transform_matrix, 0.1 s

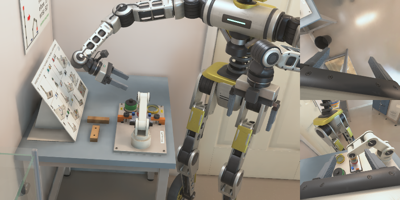R 361 -333 204, -50 76 -42, 83 55 0, 80. L 528 235 353, 0 0 -100, 0 100 0, 110. Base. Camera 1469 452 936, -74 -44 -51, -55 83 8
right matrix: -0.235 0.834 -0.498 0.361 0.351 0.551 0.757 -0.333 0.906 0.003 -0.423 0.204; gripper: 0.080
left matrix: -1.000 0.000 0.000 0.528 0.000 1.000 0.000 0.235 0.000 0.000 -1.000 0.353; gripper: 0.110
base: 0.000 0.000 0.000

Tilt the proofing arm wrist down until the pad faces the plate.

done
